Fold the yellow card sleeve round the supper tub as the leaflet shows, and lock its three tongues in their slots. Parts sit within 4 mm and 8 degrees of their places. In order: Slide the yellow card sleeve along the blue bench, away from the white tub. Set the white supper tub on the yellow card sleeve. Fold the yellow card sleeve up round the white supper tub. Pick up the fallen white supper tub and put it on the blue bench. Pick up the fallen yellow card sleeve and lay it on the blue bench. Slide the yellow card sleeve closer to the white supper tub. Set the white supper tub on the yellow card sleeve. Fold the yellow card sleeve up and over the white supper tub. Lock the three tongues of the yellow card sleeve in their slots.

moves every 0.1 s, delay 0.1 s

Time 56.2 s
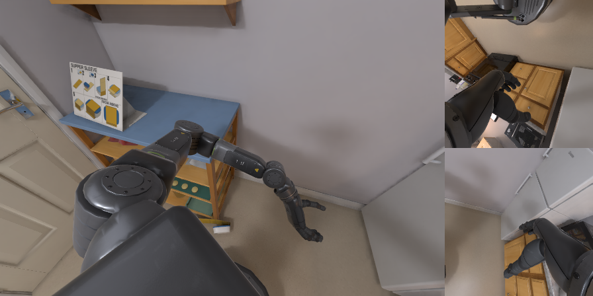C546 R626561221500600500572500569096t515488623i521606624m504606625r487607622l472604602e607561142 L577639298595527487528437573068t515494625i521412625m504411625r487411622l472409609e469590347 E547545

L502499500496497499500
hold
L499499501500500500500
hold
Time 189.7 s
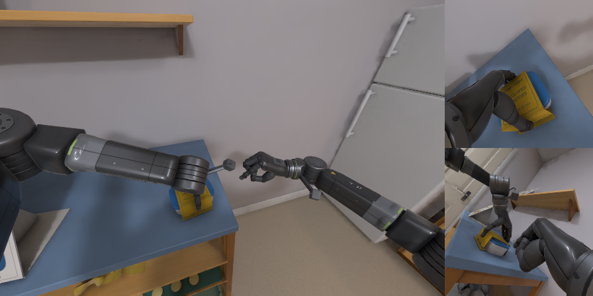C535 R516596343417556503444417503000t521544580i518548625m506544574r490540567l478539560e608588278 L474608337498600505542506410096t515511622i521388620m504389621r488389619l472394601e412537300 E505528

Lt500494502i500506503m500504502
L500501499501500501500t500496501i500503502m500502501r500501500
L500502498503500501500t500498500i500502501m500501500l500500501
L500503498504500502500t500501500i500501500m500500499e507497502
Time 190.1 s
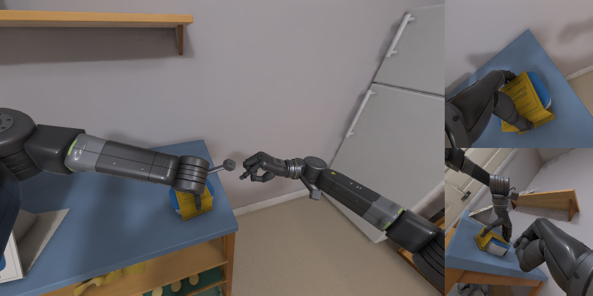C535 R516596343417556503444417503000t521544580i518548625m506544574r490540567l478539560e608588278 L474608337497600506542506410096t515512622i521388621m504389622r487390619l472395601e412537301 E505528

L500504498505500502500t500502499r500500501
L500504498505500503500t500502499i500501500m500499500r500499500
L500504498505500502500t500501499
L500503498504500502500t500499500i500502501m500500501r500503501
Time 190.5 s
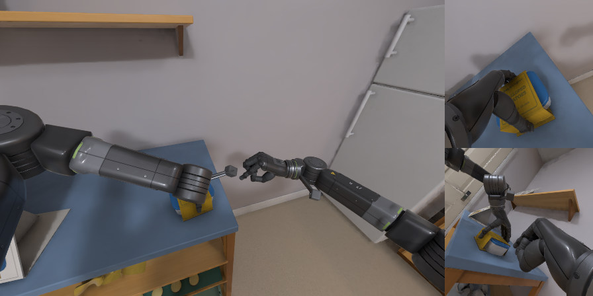C535 R516597344417556503444417503000t521544580i518548625m506544574r490540567l478539560e607588278 L474610338494599512542513410096t515515621i521387620m504388622r487388619l472395602e415536302 E505528

L500503498504500502500t500495502i500505502m500502501
L500503499t500492503i500506503m500503501
L500503499502500501500t500493502
Lt500494502i500504502
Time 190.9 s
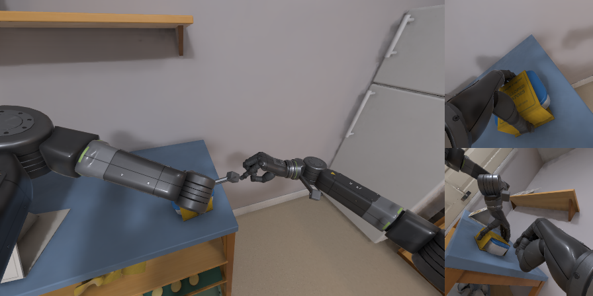C535 R516597344417556503444417503000t521544580i518548625m506544574r490540567l478539560e607588278 L475611337492598517541519411096t515516621i521387620m504388622r487388619l472395602e416537303 E505528

Lt500497501i500503501m500501500
Lt500499501i500502501
Lt500499500m500500499r500502501
L499502500t500499500i500502501
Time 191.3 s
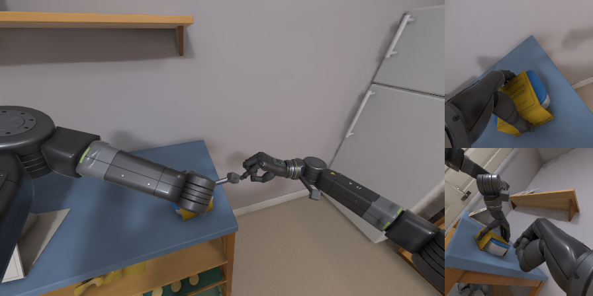C535 R516597344417556503444417503000t521544580i518548625m506544574r490540567l478539560e607588278 L475611338492598518541520411096t515516621i521386620m504388622r487388619l472395602e417537303 E505528

Lt501499500
Li500502501
Lt500496501i500505502m500502501
L499501501t500487503i500509503m500504501r501504501
Lt500478505i499514505m500507502r501505502
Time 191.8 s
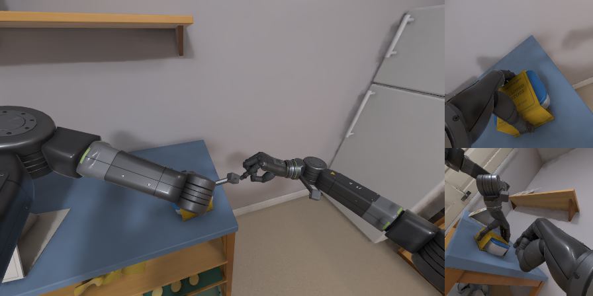C535 R516597344417556503444417503000t521544580i518548625m506544574r490540567l478539560e607588278 L474611338491598518541520411096t515516620i521385619m504388622r487388619l472395602e417537303 E505528

L498501502t500476505i499514505m500507502r501506502
Lt500477504i500515505m500508502
L498501501t500479504r500507502
Lt500482503i500514504m500507501
Lt500485503i500511503m500506501
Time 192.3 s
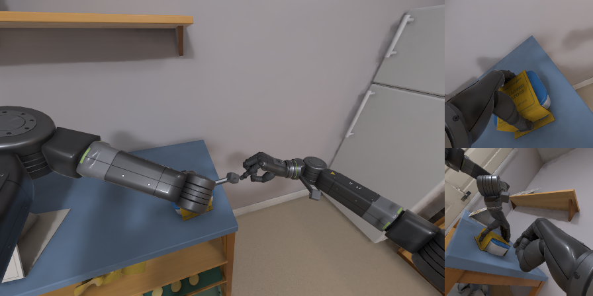C535 R516597344417556504444417503000t521544580i518548625m506544574r490540567l478539560e607588278 L474611338491598518541520411096t515512622i521387620m504390623r487389619l472395602e417537303 E505528

Lt499487502i500509503r501506502
Lt498489502i500511504
hold
Lt498490502
L499502500501499500500t497491501m501506501
L499502500502499500500
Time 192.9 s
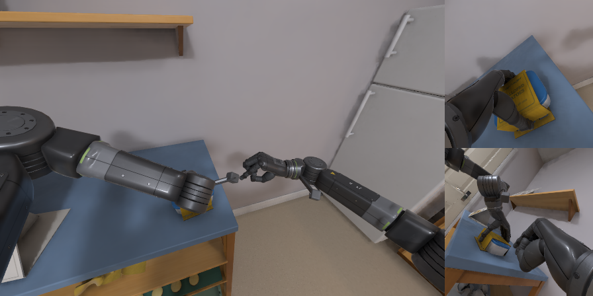C535 R516597344417556503444417503000t521544580i518548625m506544574r490540567l478539560e607588278 L474611338491598518541520411096t516511622i521386619m504389622r487388619l472395602e416537303 E505528

L499503500502500501500t497492502i500511504
L499503500503500501500t498491502
Lt498489502i500511504
hold
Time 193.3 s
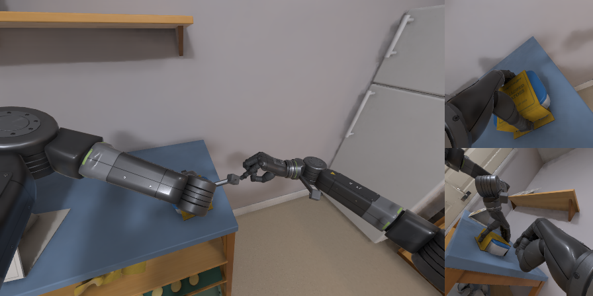C535 R516597344417556503444417503000t521544580i518548625m506544574r490540567l478539560e607588278 L474611339490597520541522412096t515512622i521387620m504390622r488389619l472395602e417538303 E505528

hold
L499503500m500506502
L499503500501500501500t498489502
L499504499
L499504499501500501500
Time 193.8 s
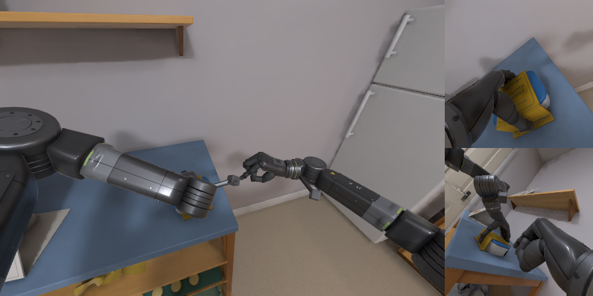C535 R516597344417556504444417503000t521544580i518548625m506544574r490540567l478539560e607588279 L474611339490597522541524412096t515512622i521387620m504390623r488389619l472395602e418538304 E505528

Lt498491502
Lt498492502i500510504
Lt498493502
Lm501505501
Lt499493502i500507503
Lt499496501i500503501m500502500r500503501
L499503499501499501500t500499500i500501500m499500500r500500501
L499501499t500500499i500499499m500499499r500499499l500499499
L499500499500499500500t500502499i500499499m500499499r500499499l500498498
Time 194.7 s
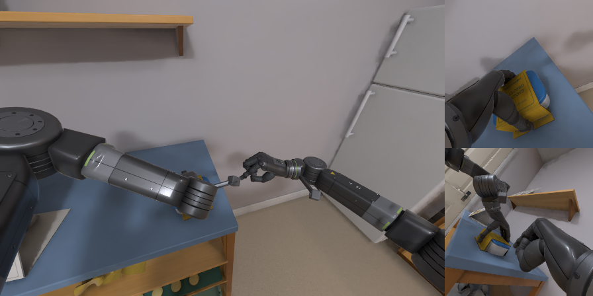C535 R516597344417556503444417503000t521544580i518548625m506544574r490540567l478539560e607588278 L474612339490597522541524412096t514513622i521385619m504389623r487387619l472395602e418538304 E505528

L499499499t500503499i500498499m500498499r500499498l500497498
L499498499t500503498i500498498m500497498r500498498l500496498
Lt500509495i500494495m500493495r500496496l500491493
Lt506512494i500496497r500493496
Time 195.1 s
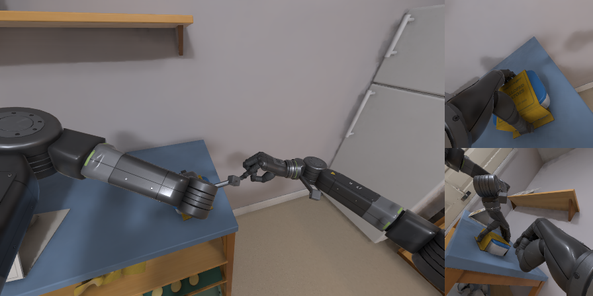C535 R516597344417556503444417503000t521544580i518548625m506544574r490540567l478539560e608588278 L474612338490597522542524413096t515516620i521383618m504386621r487386617l472392599e418538303 E505528

Lt499508495i500499499r500495497l500496496
L500498499t499503498l499496497
L500489499499500500500
L500478499498500499500
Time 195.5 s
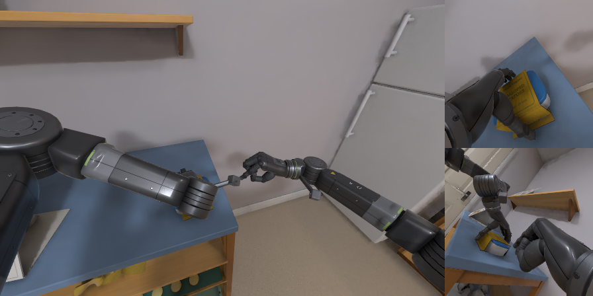C535 R516597344417556503444417503000t521544580i518548625m506544574r490540567l478539560e608588278 L474611338489597522542524413096t515526615i521381615m504380617r487380613l473387596e418538303 E505528

L499467500496500498500l499498498e490480489
L498461500495500497500
L498456502493500497500
L498455503492500496500
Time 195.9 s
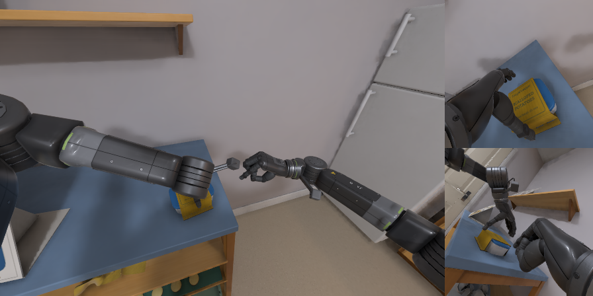C535 R516596343417556503444417503000t521544580i518548625m506544574r490540567l478539560e608588278 L474598338492598516543518412096t515526615i521381615m504380617r487380613l472385595e415531300 E505528

L498459503493500496500
L498465503494500497500
L499479501
Le500494497
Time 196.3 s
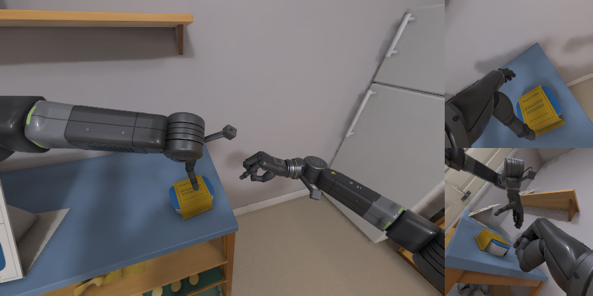C535 R516596343417556503444417503000t521544580i518548625m506544574r490540567l478539560e608588278 L474584339497600507543508410096t515526615i521381615m504380617r487380613l472386595e410526295 E505528

L500498499
hold
hold
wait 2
L499500499
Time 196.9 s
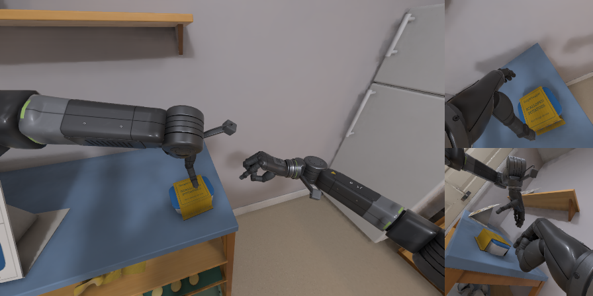C535 R516596343417556503444417503000t521544580i518548625m506544574r490540567l478539560e608588278 L474583339497600507543508410096t515526615i521381615m504380617r487380613l472386595e410524294 E505528

hold
hold
L499499499
hold
hold
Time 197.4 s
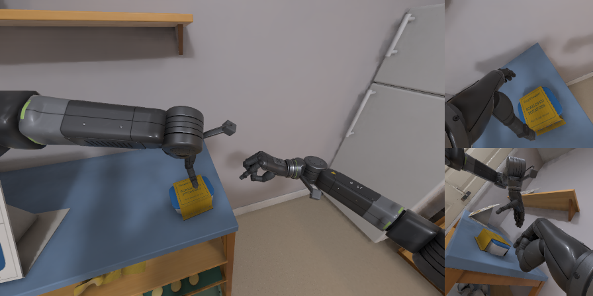C535 R516596343417556503444417503000t521544580i518548625m506544574r490540567l478539560e608588278 L473583339496600507543508410096t515526615i521381615m504380617r487380613l472386595e410524294 E505528

hold
hold
hold
hold
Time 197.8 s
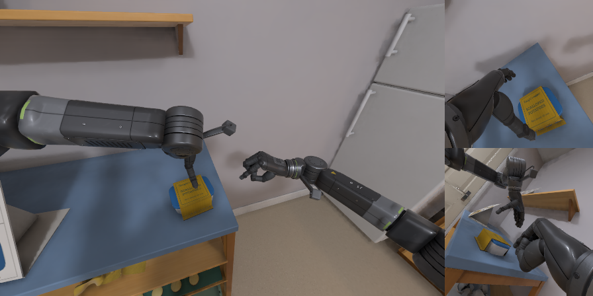C535 R516596343417556503444417503000t521544580i518548625m506544574r490540567l478539560e608588278 L473583339496600507543508410096t515526615i521381615m504380617r487380613l472386595e410524294 E505528

done
